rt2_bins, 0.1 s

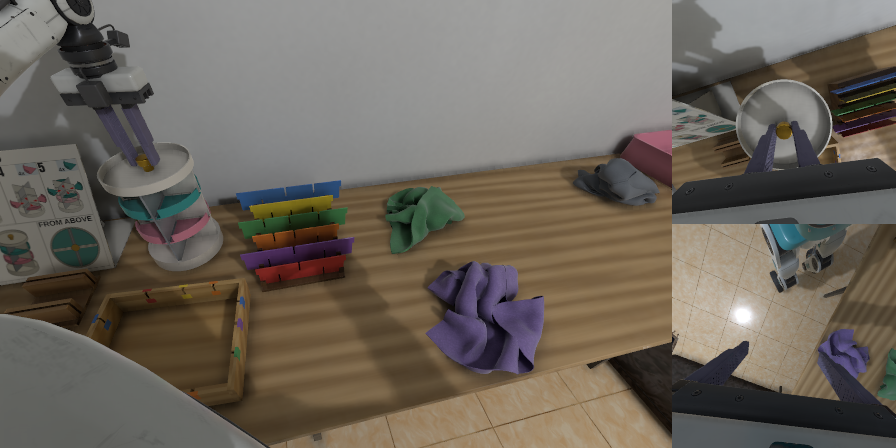R 310 -290 344, 0 0 -100, 58 81 0, 128. L 427 631 271, 1 0 -100, 52 -86 1, 29. Base. Camera 143 37 583, 64 33 -69, 46 -89 0

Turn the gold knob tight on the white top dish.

0 128 128 128 128 128 128 0 128 128 129 129 129 127 210 128 128 128
